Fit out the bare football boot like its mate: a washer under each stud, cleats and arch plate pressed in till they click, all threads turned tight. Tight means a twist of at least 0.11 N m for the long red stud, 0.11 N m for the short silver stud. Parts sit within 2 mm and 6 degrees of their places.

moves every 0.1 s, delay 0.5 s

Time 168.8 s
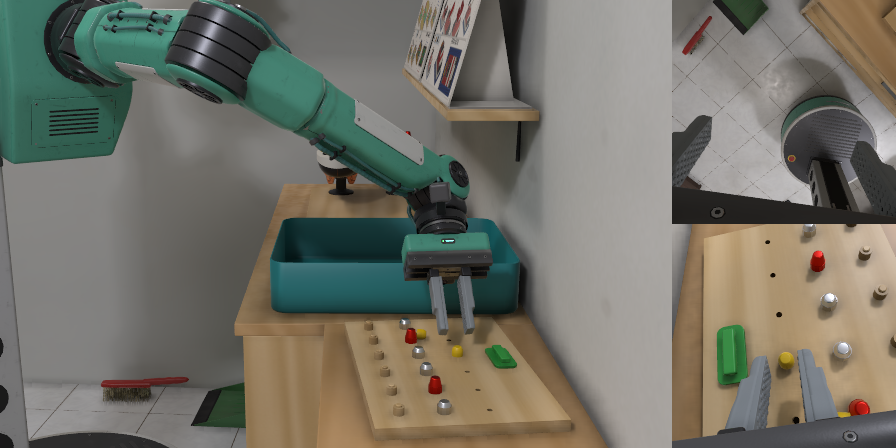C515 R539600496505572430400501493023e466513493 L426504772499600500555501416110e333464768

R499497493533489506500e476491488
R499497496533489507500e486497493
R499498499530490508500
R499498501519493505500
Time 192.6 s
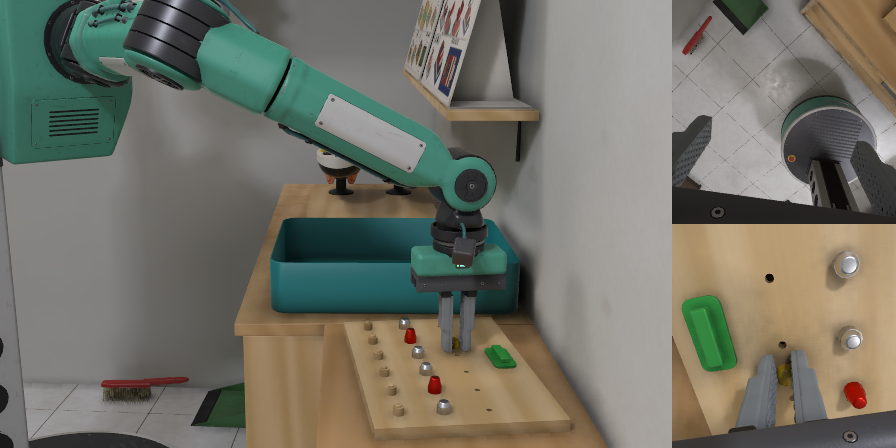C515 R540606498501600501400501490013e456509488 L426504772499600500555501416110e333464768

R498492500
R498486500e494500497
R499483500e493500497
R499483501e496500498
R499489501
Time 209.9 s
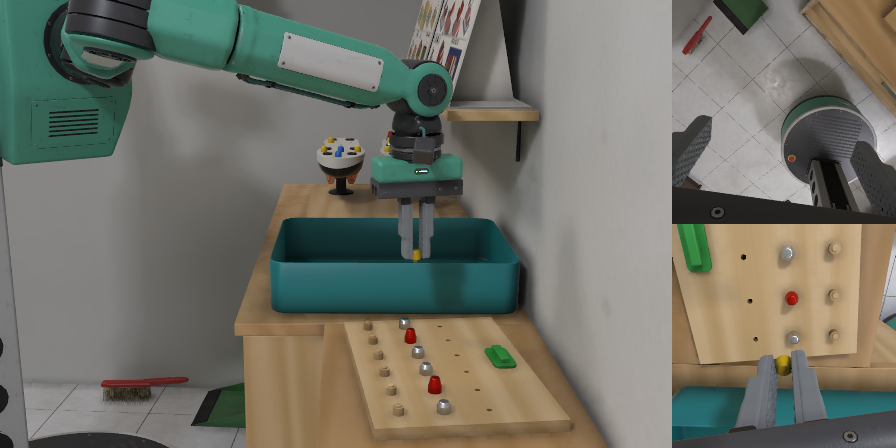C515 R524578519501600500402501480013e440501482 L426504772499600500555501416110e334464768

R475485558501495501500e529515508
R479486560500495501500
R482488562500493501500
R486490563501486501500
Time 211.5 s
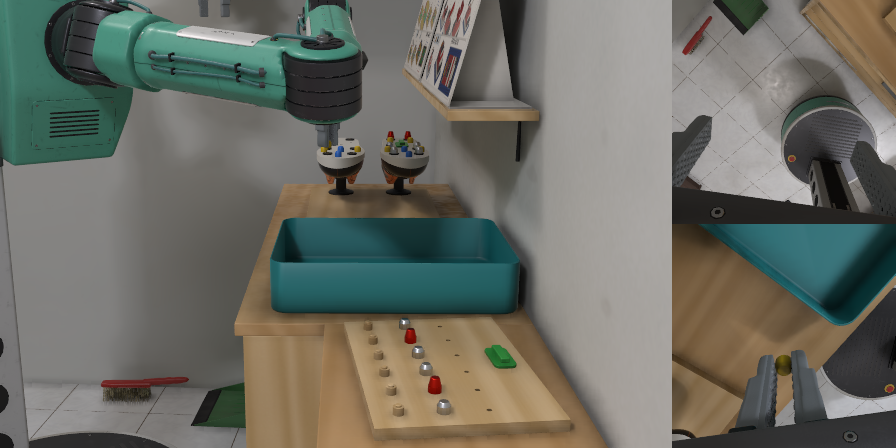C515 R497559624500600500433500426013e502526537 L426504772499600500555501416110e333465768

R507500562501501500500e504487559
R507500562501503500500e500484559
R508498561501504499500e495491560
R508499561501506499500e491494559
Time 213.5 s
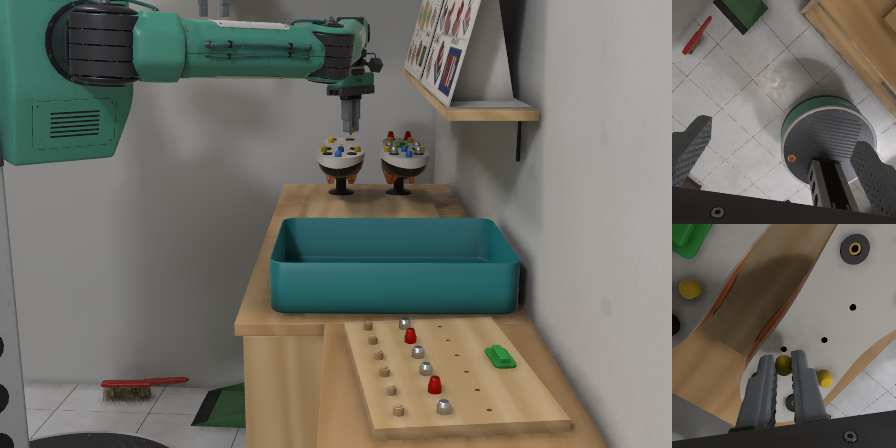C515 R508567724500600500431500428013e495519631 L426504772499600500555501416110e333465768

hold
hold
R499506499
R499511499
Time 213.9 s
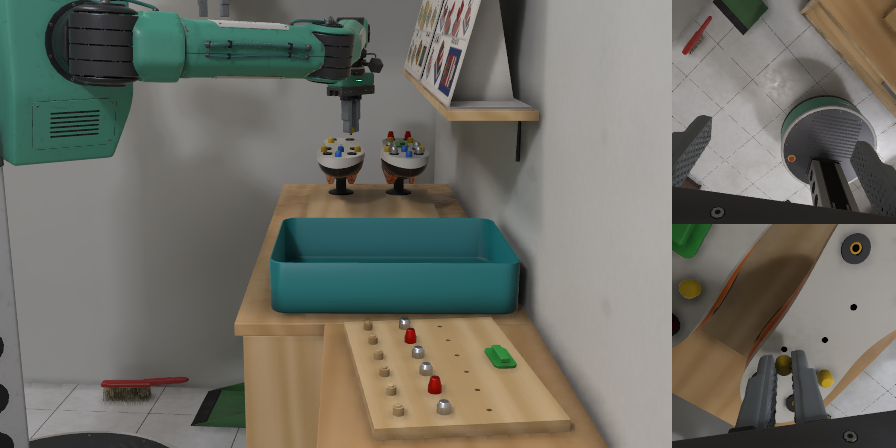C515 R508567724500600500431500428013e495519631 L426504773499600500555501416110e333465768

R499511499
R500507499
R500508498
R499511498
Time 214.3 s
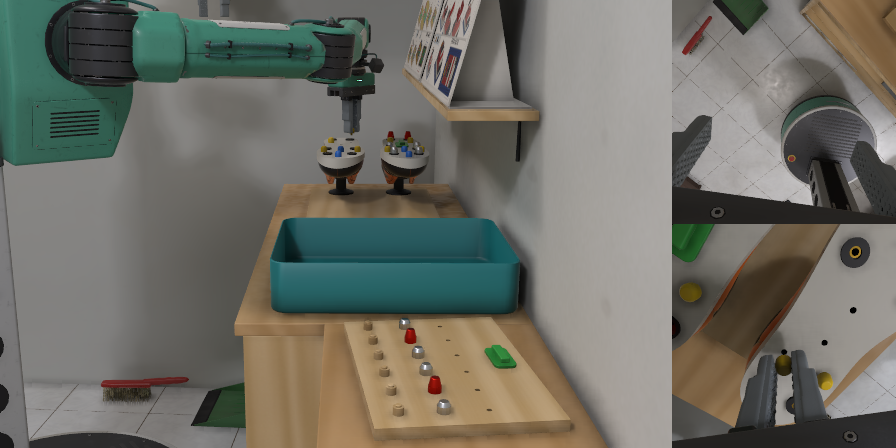C515 R508568724500600500431500428013e495520631 L426504773499600500555501416110e333465768

R499513498
R499516498
hold
R500514498
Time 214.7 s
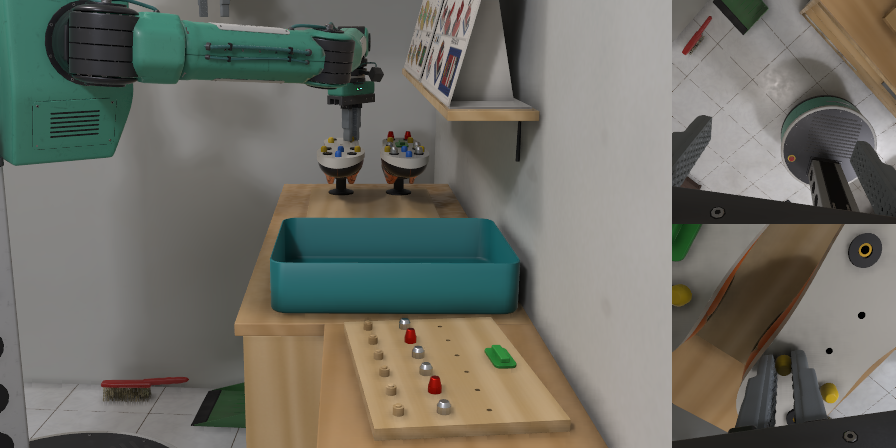C515 R508572724500600500431500428013e495522631 L426504773499600500555501416110e333465768

R500507498
R500501498
R500499498
hold
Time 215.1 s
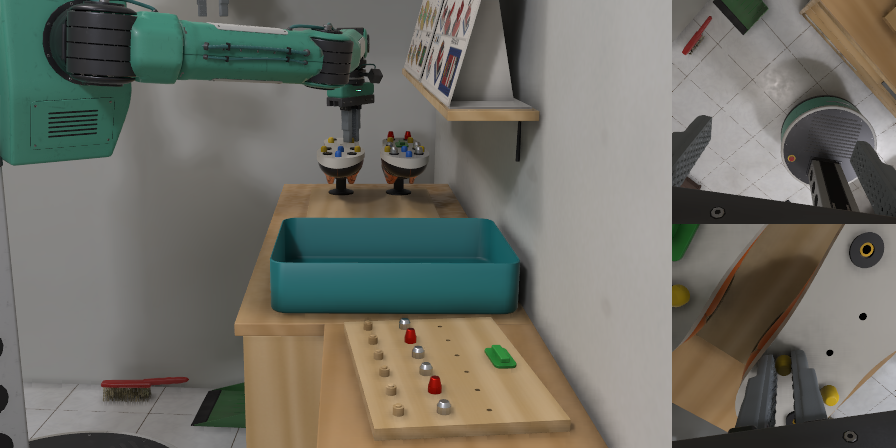C515 R508573724501600501431501428013e495522631 L425504772500600500555501416110e333465768

hold
hold
hold
R499498498
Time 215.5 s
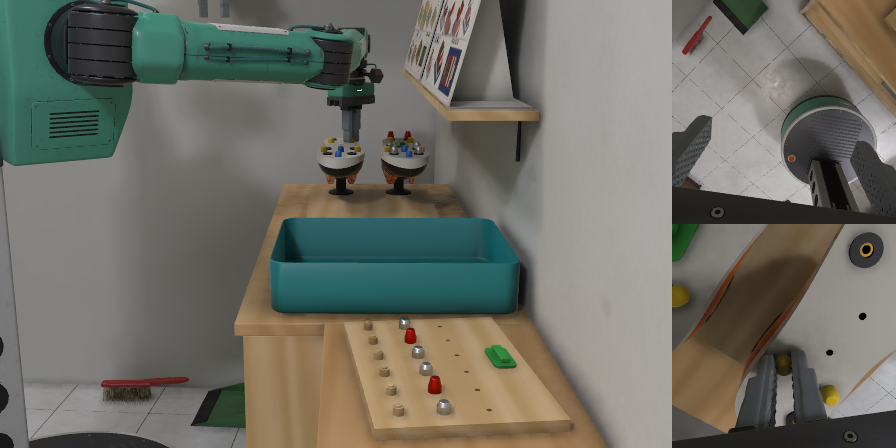C515 R508573724500600500431499428013e495522631 L426504773499600500555501416110e333465768

hold
hold
hold
R500498498500500500510
hold
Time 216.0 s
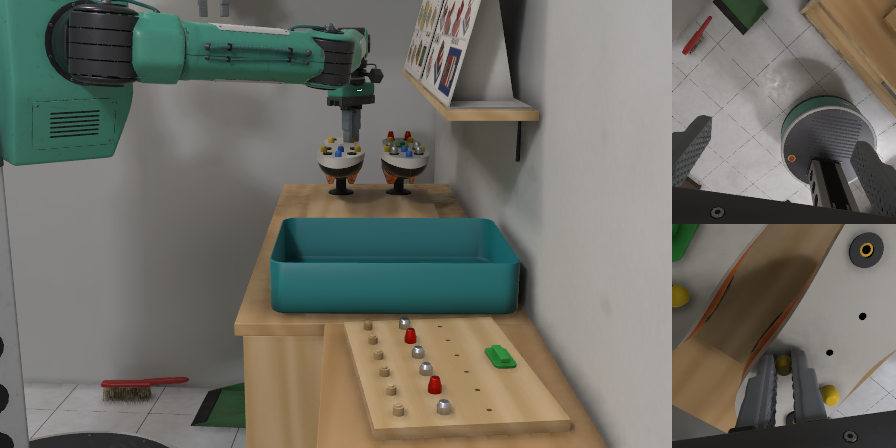C515 R508573724500600500431500428013e495522631 L426504773499600500555501416110e333465768

hold
hold
R499499499
hold
hold
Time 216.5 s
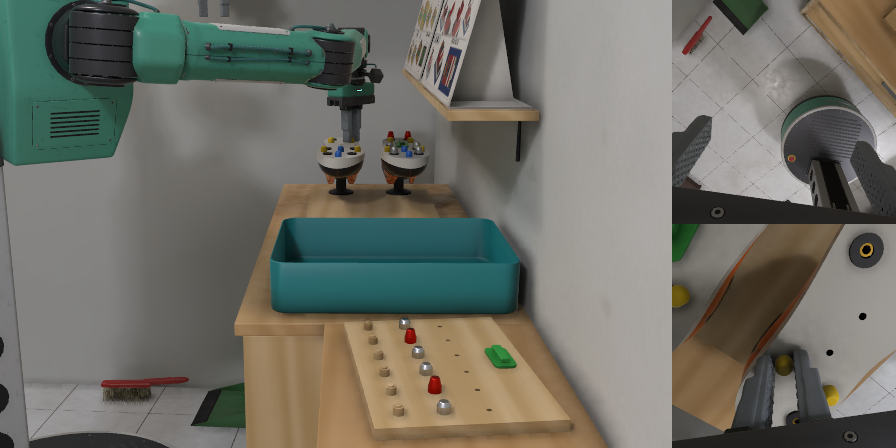C515 R508572724500600500431500428023e495522631 L426504773499600500555501416110e333465768

hold
R500485498
R499472495
R496468480500501500500
R493472462
R492481447501496501500
R489491438501491501500
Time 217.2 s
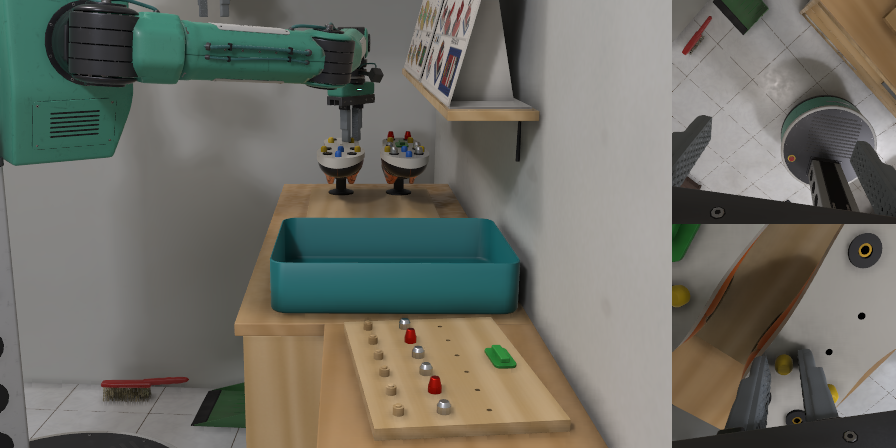C515 R508572724500600500431500428023e495521631 L426504773499600500555501416110e333465768

R488497435500490501500
R488500435499491501500
R488501435499493501500
R488501435500494501500
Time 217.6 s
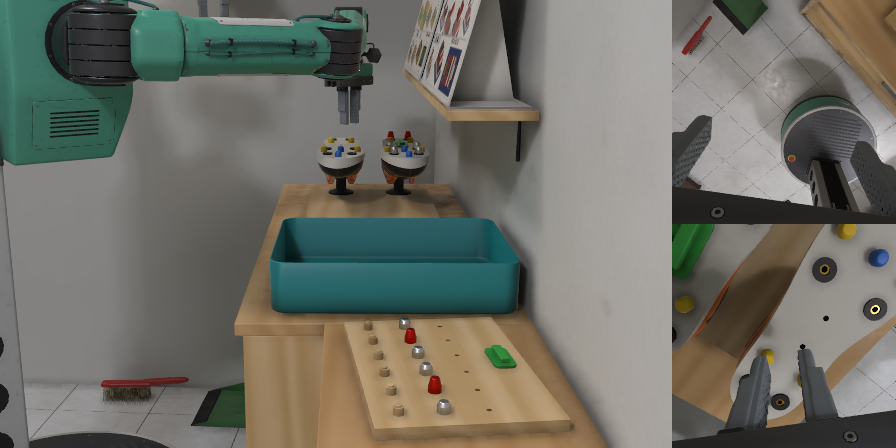C515 R506560716500600500430500428023e500517622 L425504773499600500555500416110e333465768

R488501434500495501500
R488501434499497500500
R488502434499498500500
R488502435
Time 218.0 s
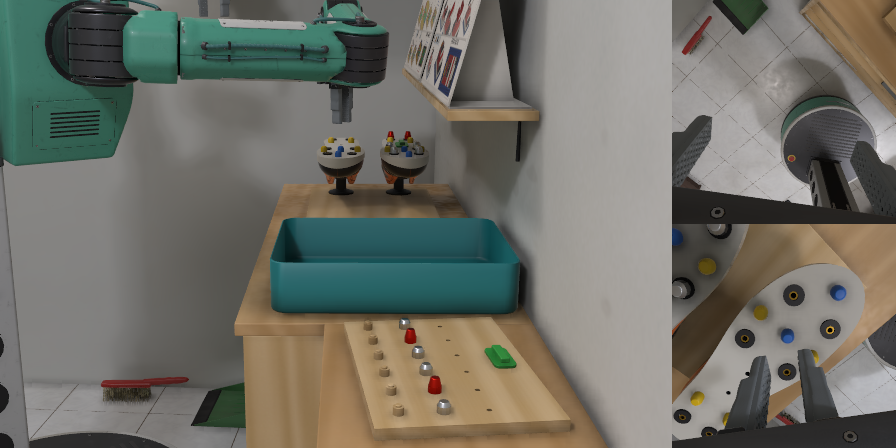C515 R501558685500600501442501419023e510519589 L426504773499600500555501416110e333465768

R488501435499501501500
R488501435499503501500
R488501435500505500500
R488501434500507500500
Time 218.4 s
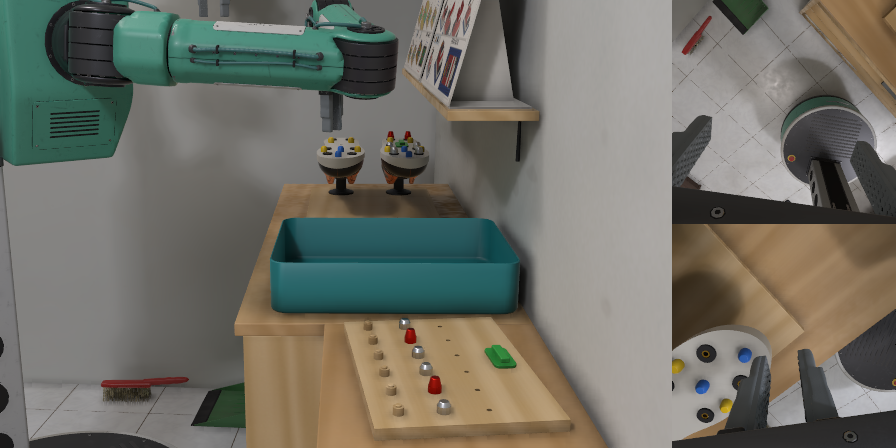C515 R497559656500600501447501415023e509520561 L426504772499600500555501416110e333465768

R488501434499509501500
R489501435499511501500
R491502435499514500500
R494503435499518500500
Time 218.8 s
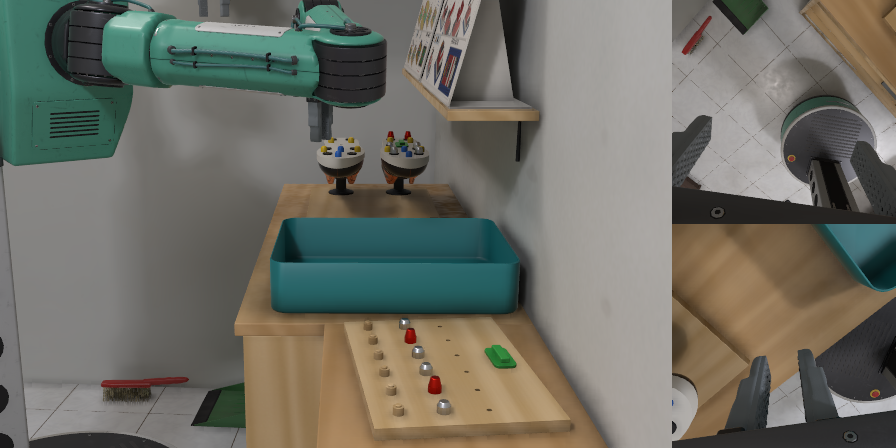C515 R492559632500600501446501416023e504520540 L426504772499600500555501416110e333465768

R499504435500521500500
R504506436500523500500
R510508438499522500500e437486469
R516510439499518500500
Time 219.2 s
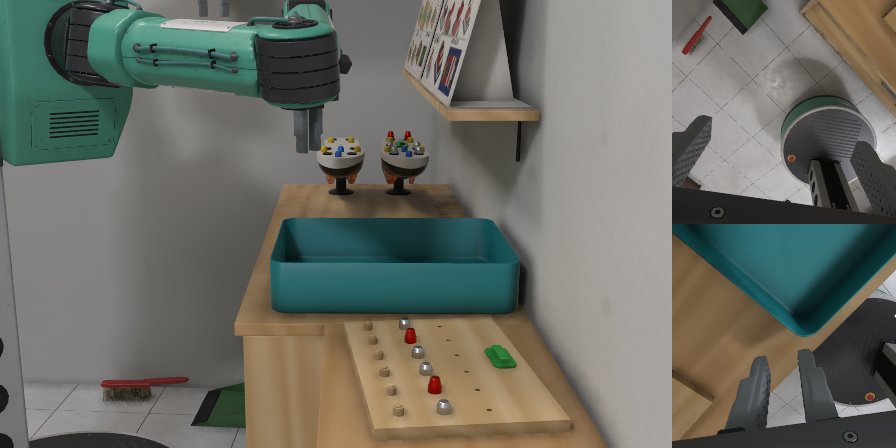C515 R488560599500600501433501426023e479516503 L426504772499600500555501416110e333465768

R522511442500512500500
R527513444499507500500
R532514446499505500500e484497496
R537515449499505499500e496501499
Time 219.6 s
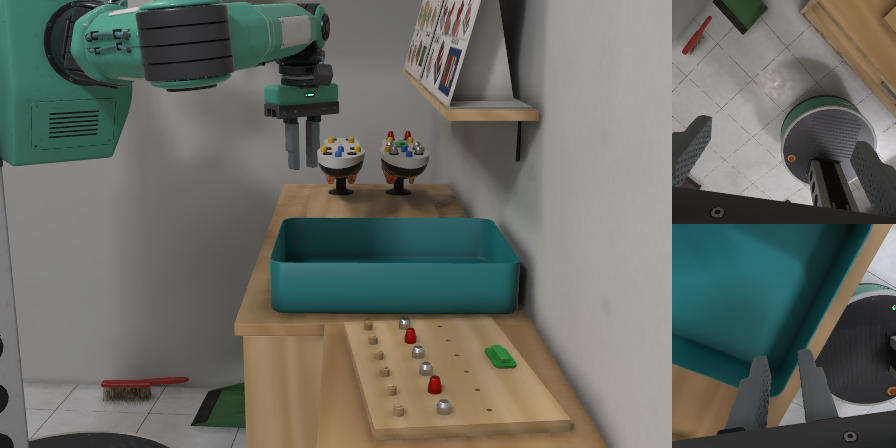C515 R488563571500600501412501452023e448508484 L426504772499600500555501416110e333465768

R540516453500505499500e507501502
R542517456500504500500e515504503
R543517457499504500500
R544517458499505499500
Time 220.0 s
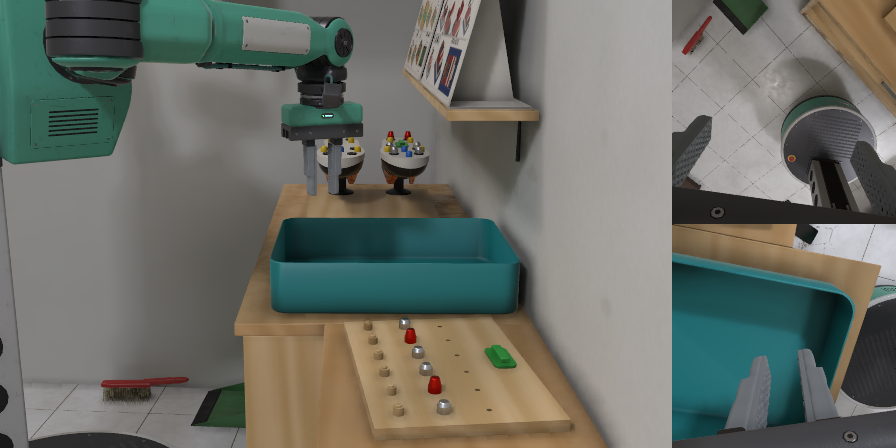C515 R499569546500600501405500468023e433504480 L426504772499600500555501416110e334465768

R544517458499505499500
R544517458499504499500e530509510
R544517458500504499500e533512512
R542518460500505499500e536511515
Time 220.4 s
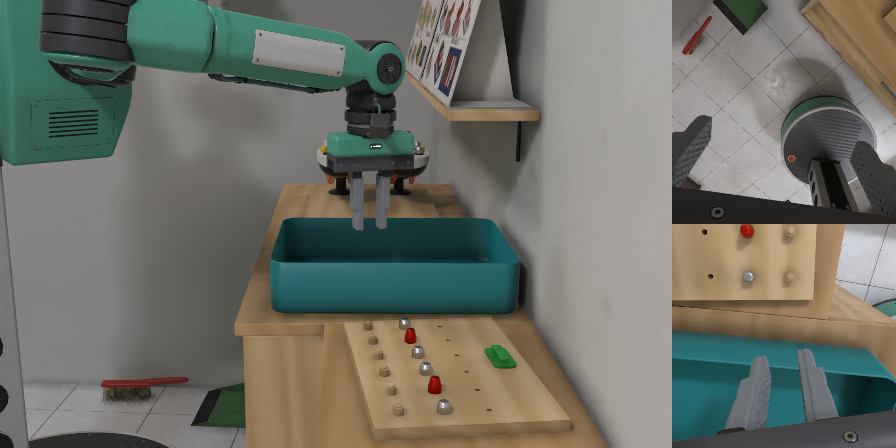C515 R518576525500600501403500475023e438505481 L426504772499600500555501416110e334464768

R537521466499505499500e535511516
R529524475499504499500
R517523488499503499500
R506521497
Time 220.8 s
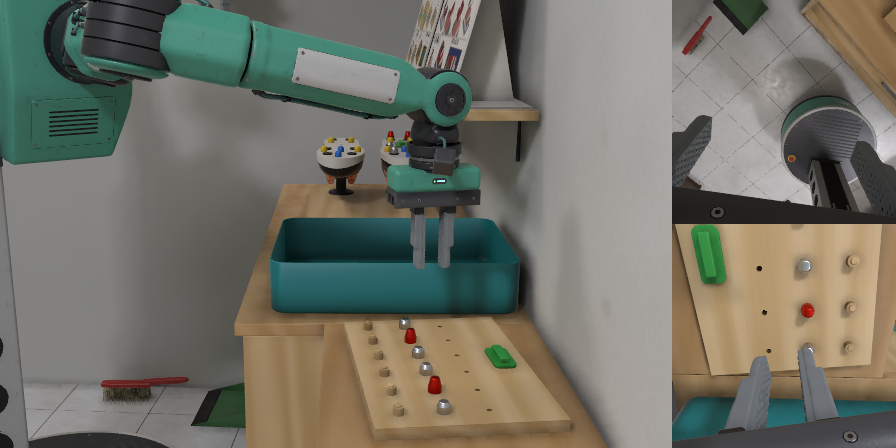C515 R537584505500600501402500482023e450509485 L426504772499600500555501416110e333465768

R501511502500501500500
hold
R499499502
R499499501
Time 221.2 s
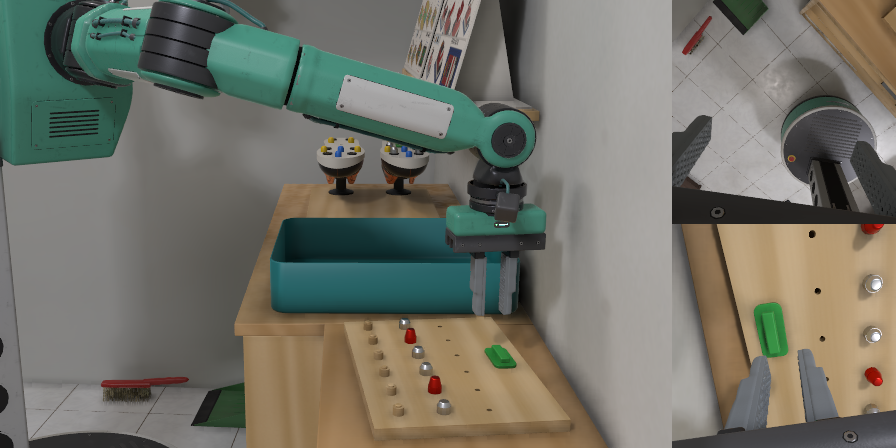C515 R552595491501600501401501490023e462513491 L426504772499600500555501416110e333465768

hold
hold
R499498502
R498498503
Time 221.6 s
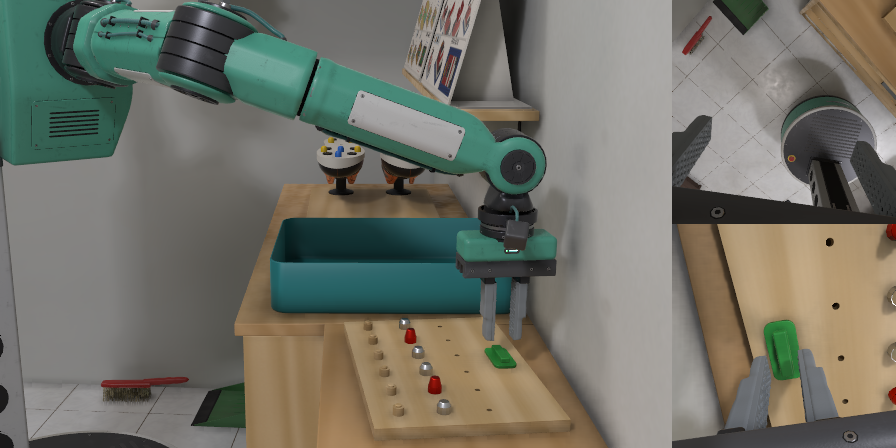C515 R553599491500600501400500491023e464513492 L426504772499600500555501416110e333465768

hold
hold
R499499501
R499504501500499499500
R499510501
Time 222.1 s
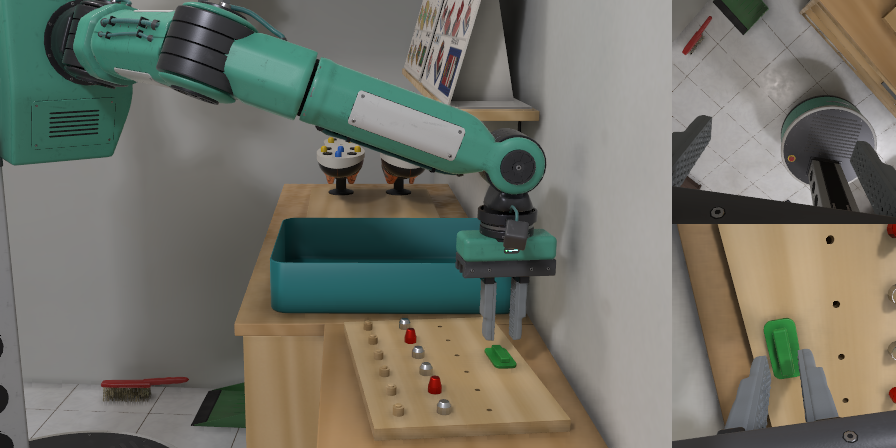C515 R553599491500600501400500491023e464513492 L426504772499600500555501416110e333465768

R500513500
R499514500
R499508500
R499501500500500500500
hold
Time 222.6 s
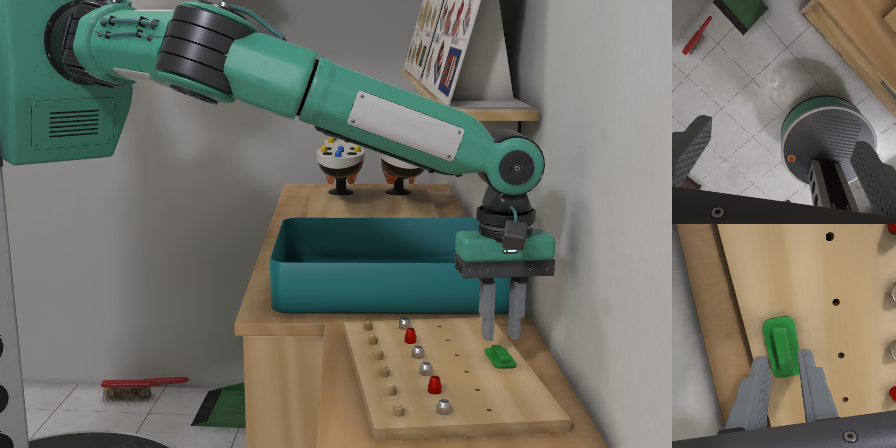C515 R553600492501600501400501490023e464513492 L426504772499600500555501416110e333465768

hold
R499500500500500500478
hold
hold
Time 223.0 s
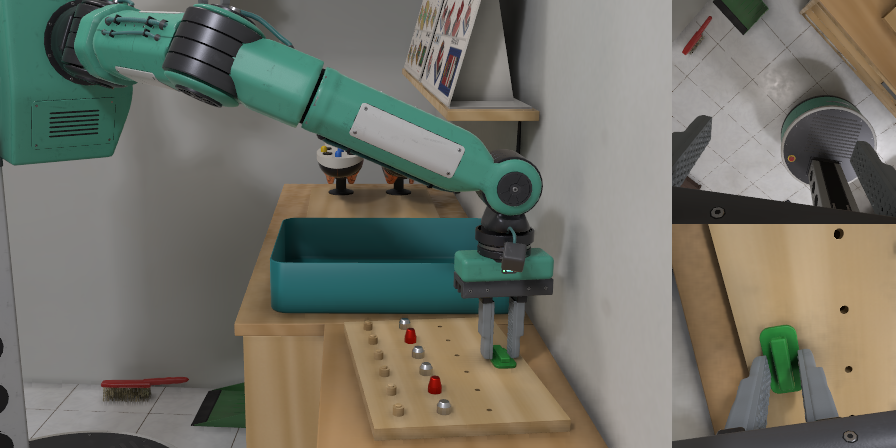C515 R553606492501600501400501490023e466514493 L426504772499600500555501416110e333465768

hold
hold
hold
R499498500
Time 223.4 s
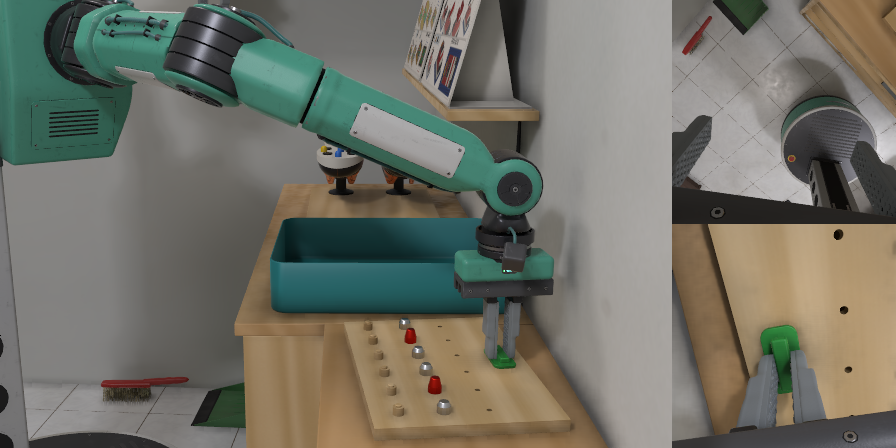C515 R553606492501600501400501490011e466514493 L426504772499600500555501416110e333465768

R499496500
R499493500
R499491501
R499490501
R499491500
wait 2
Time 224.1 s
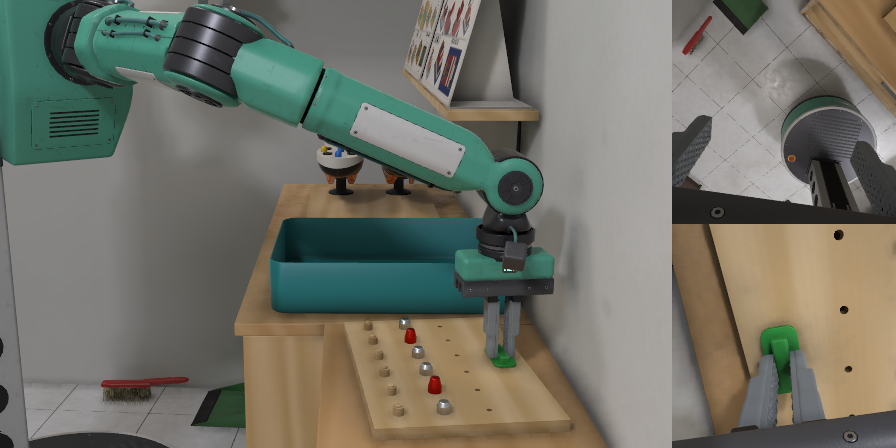C515 R553605491501600501400501490011e465514493 L426504772499600500555501416110e333465768

R499498501
hold
hold
hold
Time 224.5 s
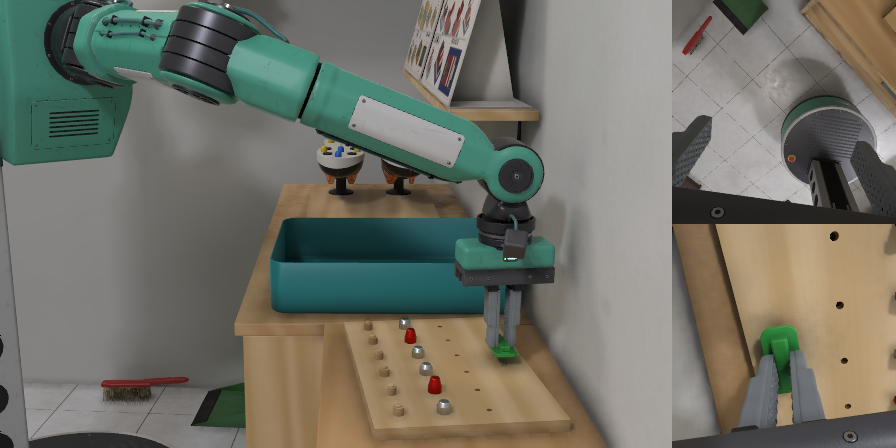C515 R553602492501600501400501490011e465514492 L426504772499600500555501416110e333465768

R498485500
R496470502500499500500
R486463512500493500500
R475462523500487500500
R464466532500483500500e467491484
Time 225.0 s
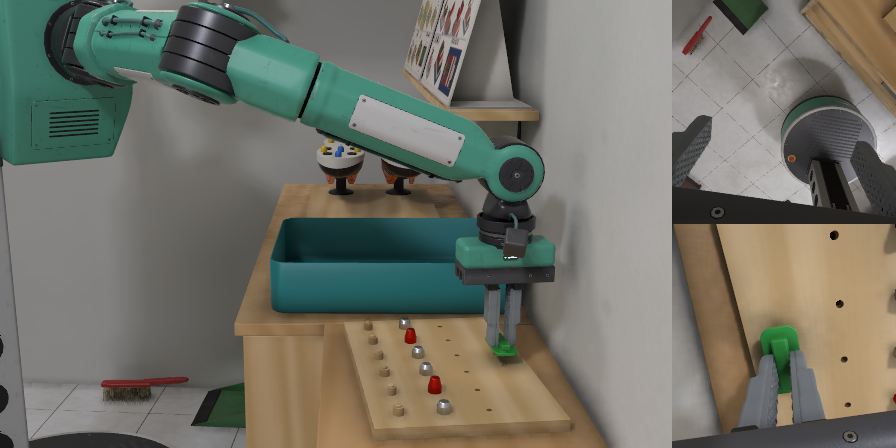C515 R553602492501600501400501490011e465514492 L426504772499600500555501416110e333465768

R456472538500480501500e466495485
R453477541501478501500
R452481543501478501500
R451482543501478501500
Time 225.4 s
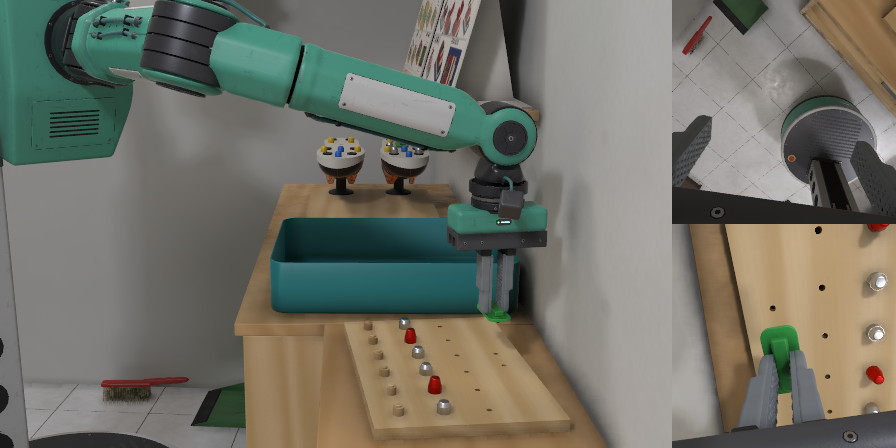C515 R547587497501600501402501480011e456510487 L426504772499600500555501416110e333465768

R451482543501478501500e476496494
R451482544500478501500e479499495
R453482545501478501500e483499496
R456483547501478501500e493500499
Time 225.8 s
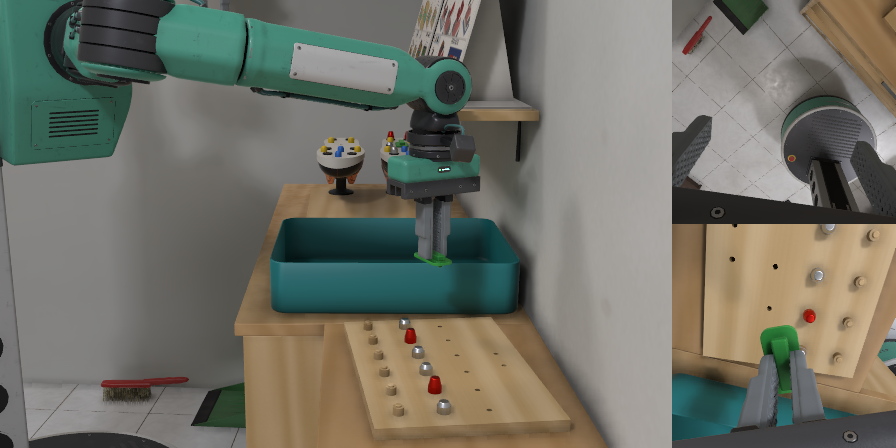C515 R527577514501600500413501450011e440506481 L426504772499600500555501416110e334465768

R459484551501478501500e502502500
R463485554501478501500e515504503
R468486558500478501500e531507506
R475489561501478501500e548508514
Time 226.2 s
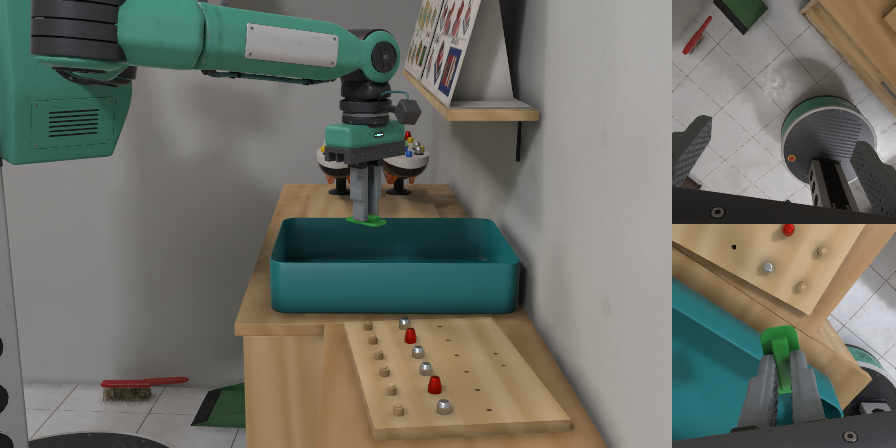C515 R506569533501600500435501424011e430505479 L426504772499600500555501416110e334465768

R481491563501478501500e561510521
R487493566501478501500e573515530
R493495567501478501500
R500496566501479500500
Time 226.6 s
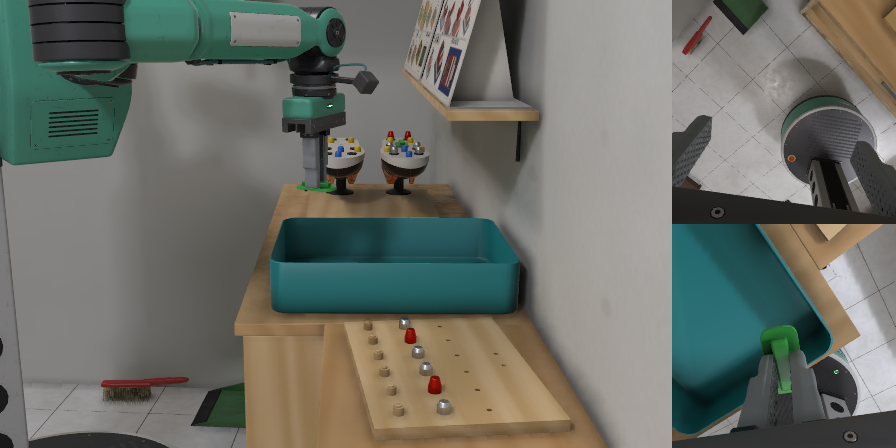C515 R492563553501600500460500408011e432506479 L426504772499600500555501416110e334465768

R504497565501479500500
R506498565500478500500
R508499565500478500500
R509499565501479499500e544508567
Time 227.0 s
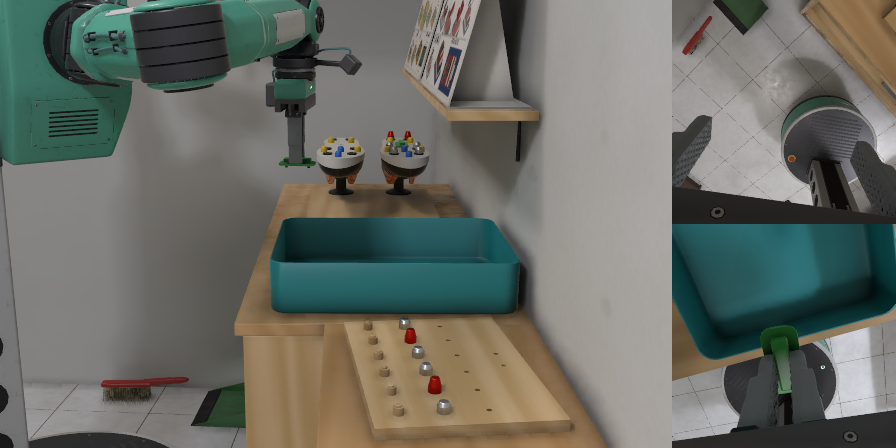C515 R484559584500600500497500400011e466512493 L426504772499600500555501416110e334465768

R509499565501479499500e536505568
R508499565501478499500e529505569
R509500564501478499500e522506567
R510499564501478500500e516503566
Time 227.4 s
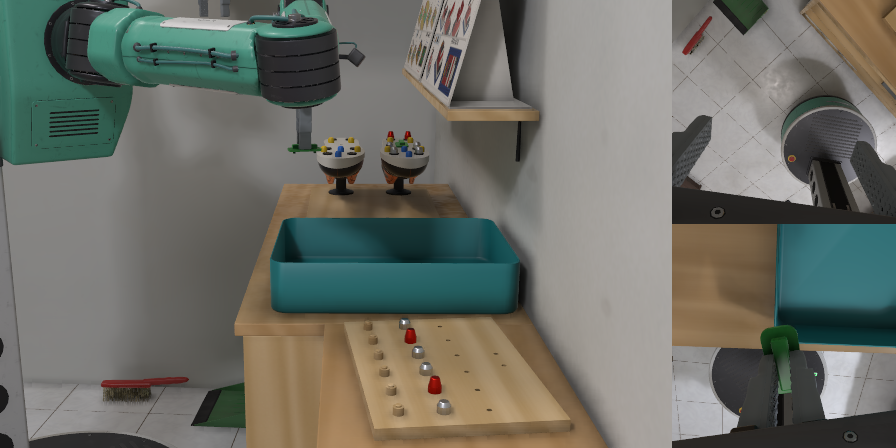C515 R487558613499600499530500404011e494519522 L426504772499600500555501416110e333465768

R510499564501479500500e511501564
R510499564501479500500e506500564
R510499563501478500500e502498562
R510499563501478499500
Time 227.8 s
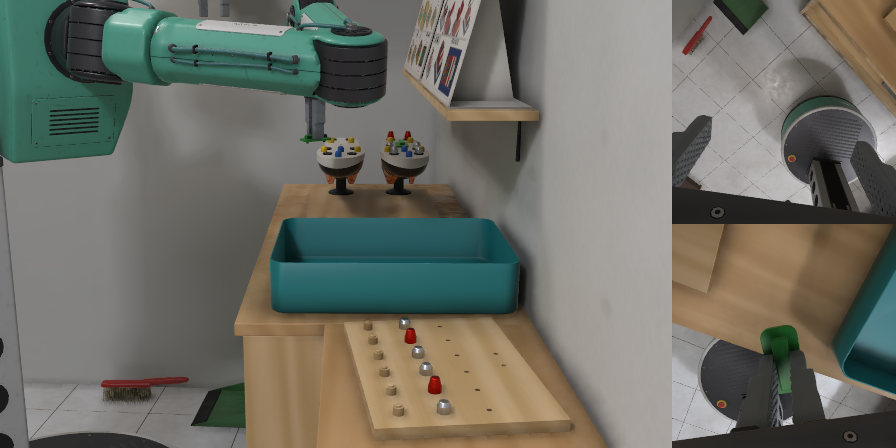C515 R491558639500600500556500417011e505520545 L426504772499600500555501416110e333464768

R511499563501479499500
R511499562501479500500
R511501561501478500500
R510507554501478499500
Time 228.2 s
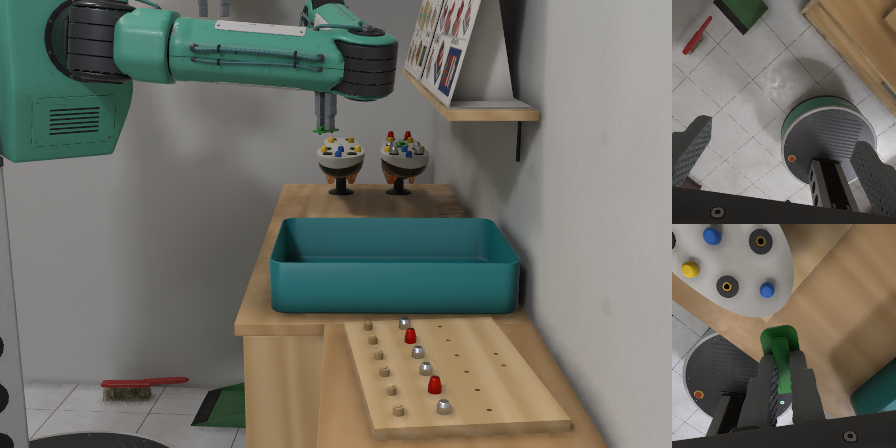C515 R496558671499600500583501444011e511520581 L426504773499600500555501416110e333464768

R508513543501480499500
R506518523501484499500
R504519506501489500500
R503512498
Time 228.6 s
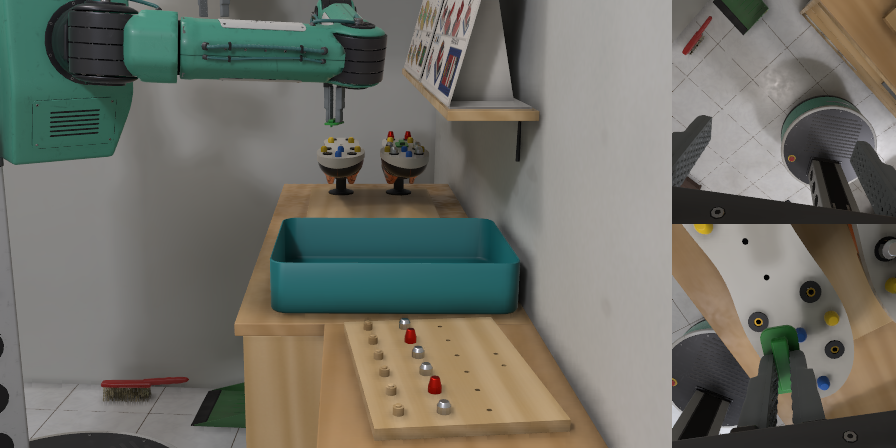C515 R500558700498600499597502474011e506518608 L426504773499600500555501416110e333465768

hold
hold
hold
hold
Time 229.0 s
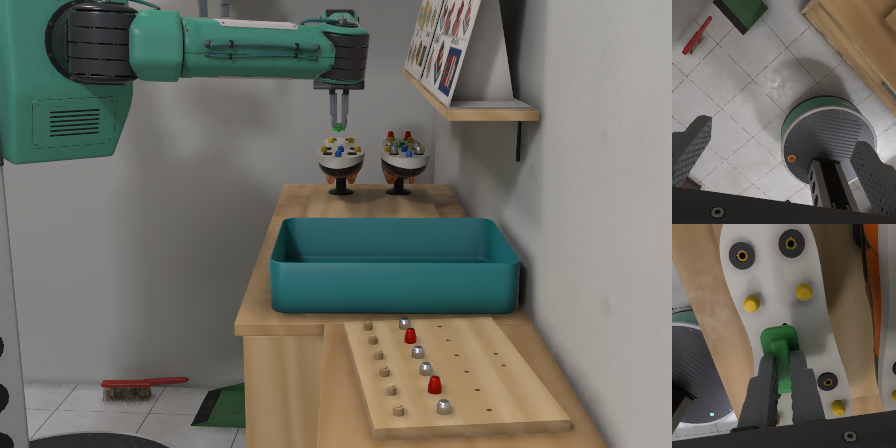C515 R501565713499600499600501498011e501520620 L426504773499600500555501416110e333465768

hold
R501500497
R501500496
hold
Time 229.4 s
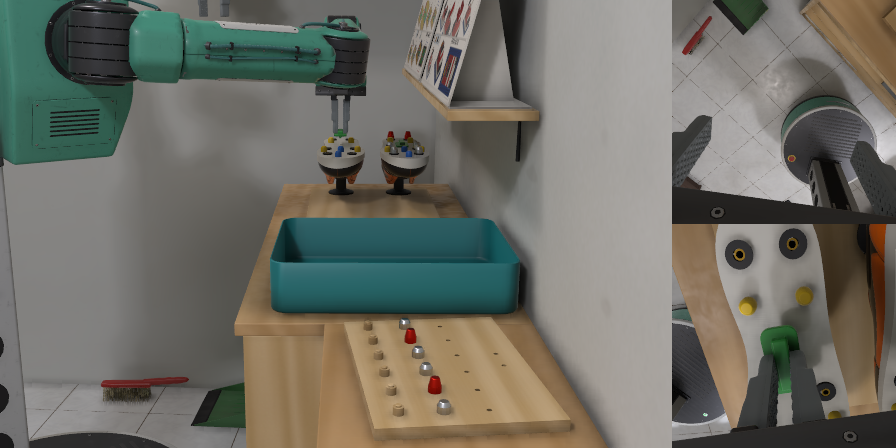C515 R502566713499600500600501499011e501521619 L426504773499600500555501416110e333465768

hold
R500505499500499500500
R500511499
R499511499
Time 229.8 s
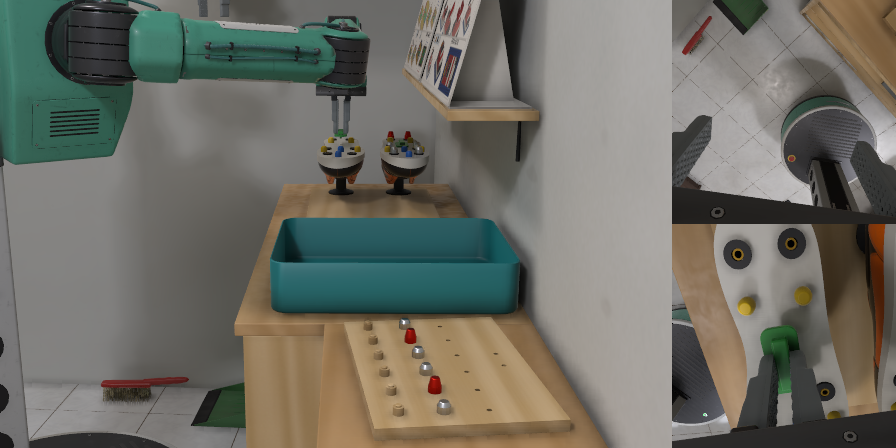C515 R502566712499600500600501499011e501521619 L426504773499600500555501416110e333465768

R499508498
R499509498
R500513498
R500517499
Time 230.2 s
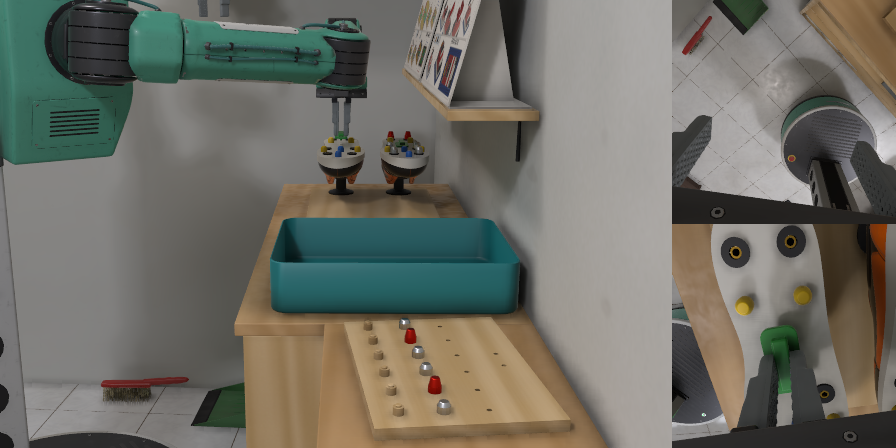C515 R502569712499600500600501500011e501522619 L426504773499600500555501416110e333465768

R500516499
R500517499
R500515499
R500507499
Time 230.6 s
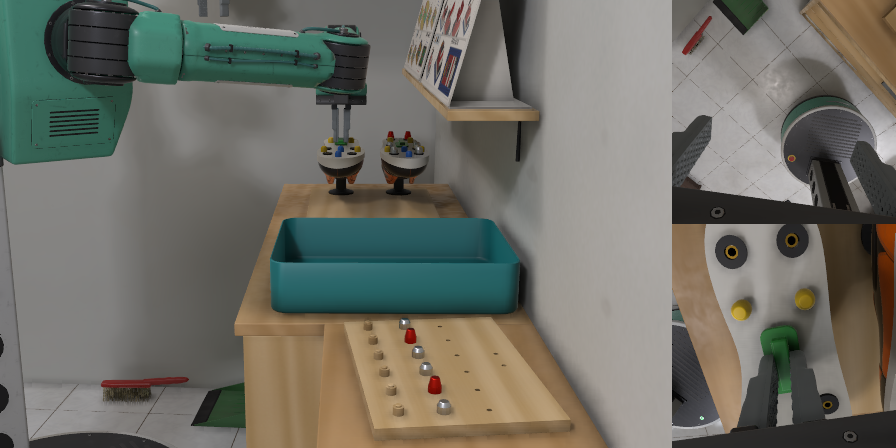C515 R502572712499600500600501500011e501524619 L425504772499600500555501416110e333464768

R500499499
R500498499
R500497499
hold
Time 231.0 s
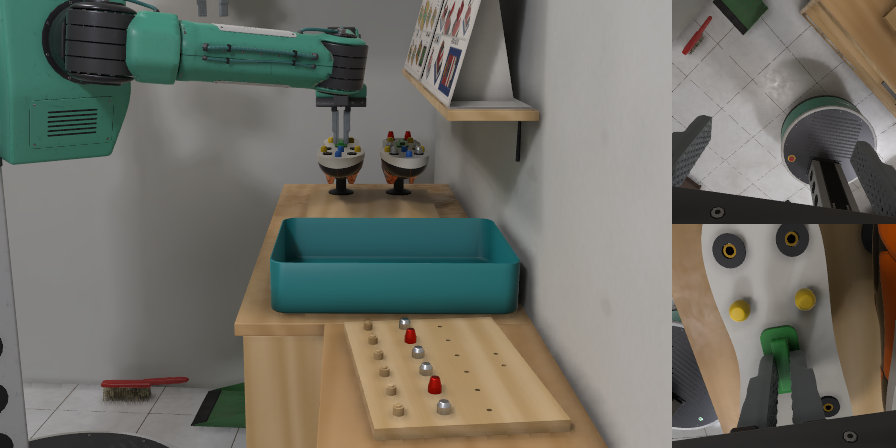C515 R502572712499600500600501500011e501524619 L425504772499600500555501416110e333465768

hold
R499499498500500500500
hold
hold
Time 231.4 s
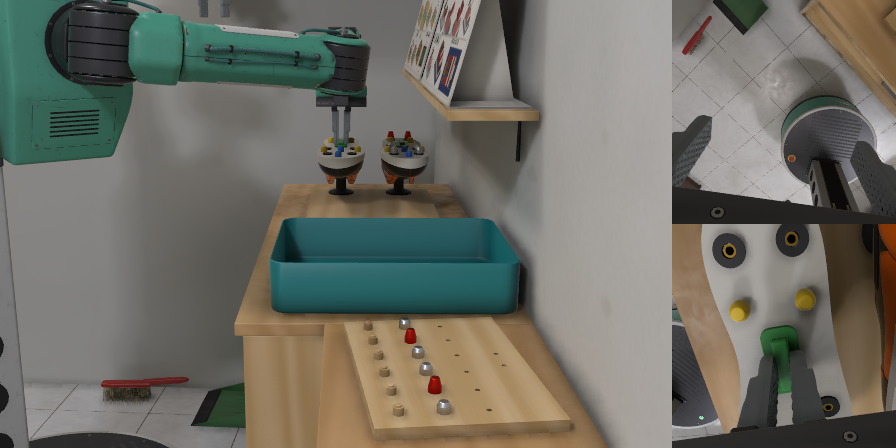C515 R502572712499600500600501500011e501524618 L426504773499600500555501416110e333465768

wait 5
R499499498500500500512
hold
R500499498
hold
hold
hold
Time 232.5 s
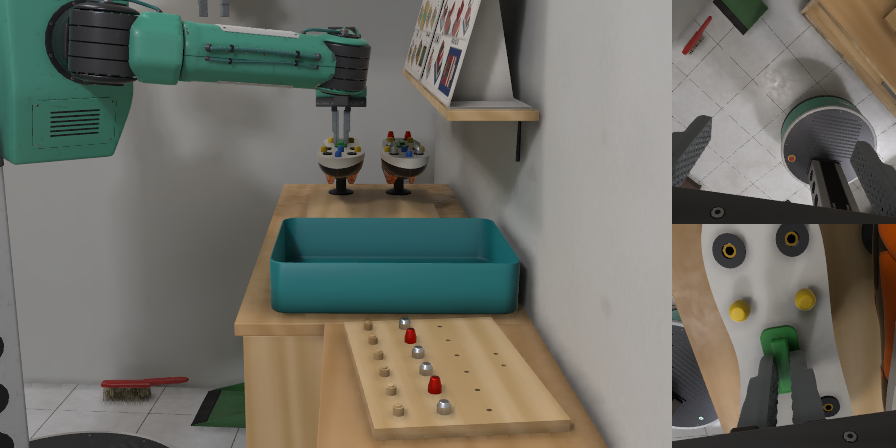C515 R502572712499600500600501500011e501523618 L426504773499600500555501416110e333465768

R500484499
R500470496
R500468481500499500500
R501474462500498500500
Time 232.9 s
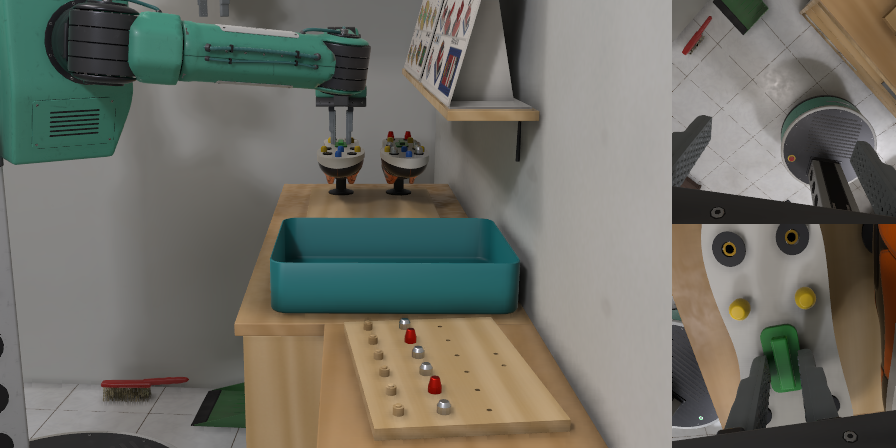C515 R502572712499600500600501500023e501523618 L426504773499600500555501416110e333465768

R502483446
R503493438501498501500
R503499435500497501500
R502502435
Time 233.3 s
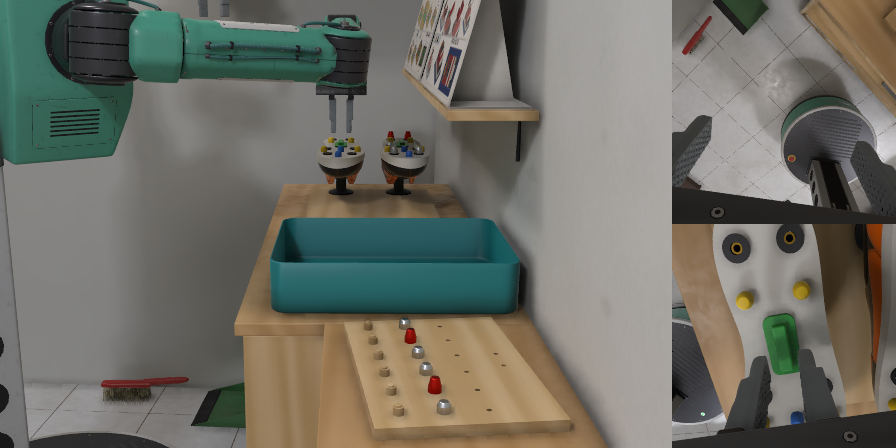C515 R502562709499600500600501501023e503519615 L425504773499600500555500416110e333465768

R502504435499498500500
R502504435500498500500
R502504435500498500500
R502504434499497501500
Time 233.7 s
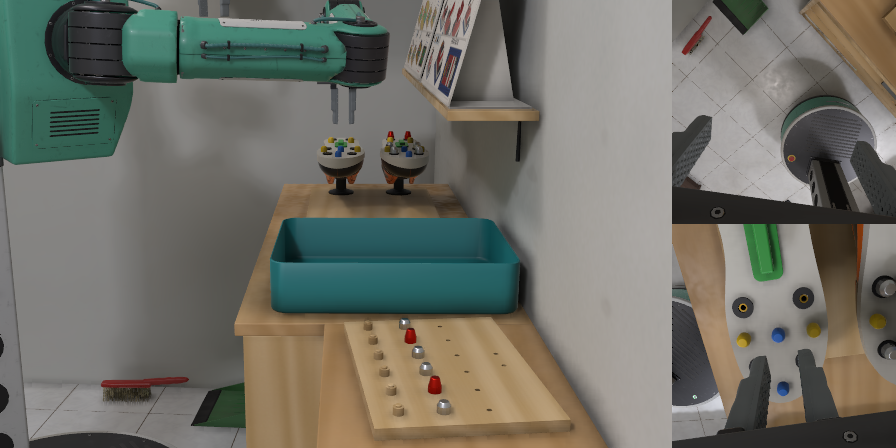C515 R504558683499600501600501504023e510519591 L426504772499600500555501416110e333465768

R502504434499497501500
R502504435
R502504435499498500500
R502503435500497500500
